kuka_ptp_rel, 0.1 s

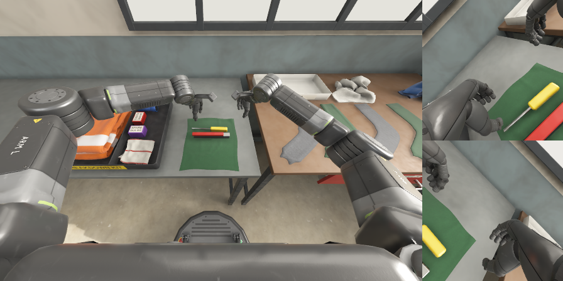R joints 65 33 -62 86 45 -69 35, 605 -152 77, -1 0 -100, 98 21 -1, 43, tips 15 18 124, 21 76 125, 4 76 125, -13 77 122, -27 79 110. L joints 88 25 -98 84 57 -59 59, 586 66 74, -5 1 -100, -98 19 6, 44, tips 15 -17 124, 21 -76 126, 4 -76 125, -13 -77 122, -28 -79 109. Torso joints 280. Base. Head 0 52. Camera 93 0 560, 57 0 -82, 0 -100 0

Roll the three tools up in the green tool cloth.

R: PTP_REL {A1 0.02, A2 -2.07, A3 -0.42, A4 -1.27, A5 -0.95, A6 -0.30, A7 0.77}
R: GRIP(43.2)
L: PTP_REL {A1 -0.51, A2 0.66, A3 0.06, A4 -0.59, A5 -0.32, A6 1.30, A7 -0.88}
L: GRIP(44.0)
